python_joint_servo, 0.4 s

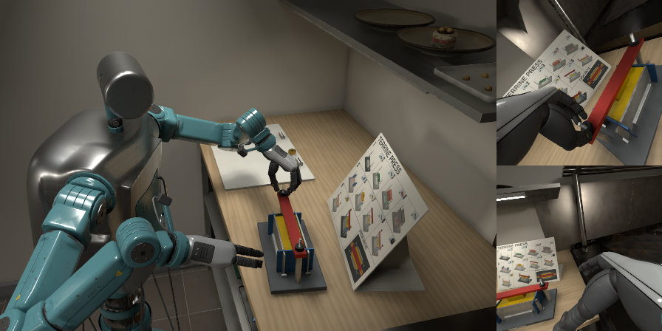R joints -4 71 43 132 92 -66 66, 420 -302 270, 20 74 -65, 97 -26 0, 96, tips 15 -12 123, 24 105 124, 6 106 125. L joints 69 31 -46 118 44 -104 49, 509 132 154, 1 0 -100, -98 17 -1, 21, tips 15 -27 124, 24 -63 126, 6 -63 125. Torso joints 288. Base. Camera 545 -1025 893, -11 86 -50, 99 12 0
right.servo_j([-0.070, 1.234, 0.752, 2.299, 1.604, -1.149, 1.155])
right.gripper.move(0.096)
right.move_thumb(0.015, -0.012, 0.123)
right.move_index(0.024, 0.105, 0.124)
right.move_middle(0.006, 0.106, 0.125)
left.servo_j([1.204, 0.545, -0.799, 2.064, 0.777, -1.809, 0.854])
left.gripper.move(0.021)
left.move_thumb(0.015, -0.027, 0.124)
left.move_index(0.024, -0.063, 0.126)
left.move_middle(0.006, -0.063, 0.125)
torso.move(0.288)
base.move(0.000, 0.000, 0.000)

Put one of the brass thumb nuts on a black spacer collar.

right.servo_j([-0.070, 1.236, 0.751, 2.300, 1.603, -1.147, 1.157])
left.servo_j([1.398, 0.683, -0.862, 2.026, 0.978, -1.760, 0.878])
left.gripper.move(0.042)
left.move_thumb(0.015, -0.018, 0.124)
left.move_index(0.024, -0.075, 0.125)
left.move_middle(0.006, -0.075, 0.125)
